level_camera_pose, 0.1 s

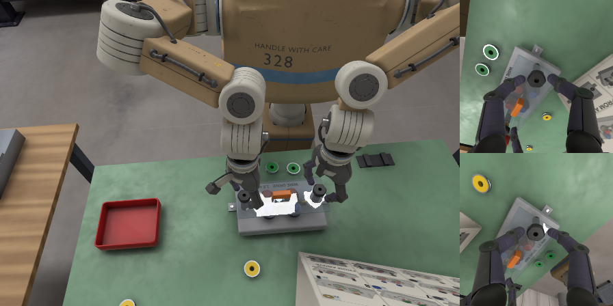R 4 630 310, 0 100 0, -58 0 82, 39, tips 0 -28 146, 0 27 147. L 185 631 322, 0 100 0, 58 0 -82, 38, tips 0 27 146, 0 -27 147. Base. Camera 731, -4 82 56, 100 5 0
R501658328500600500442500582039t500500500i500500500 L546658331500600500558500418038t500500500i500500500 B500500500

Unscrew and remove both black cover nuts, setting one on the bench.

R501658328500600500487500599039 L546658330500600500513500401037t500499500i500501500
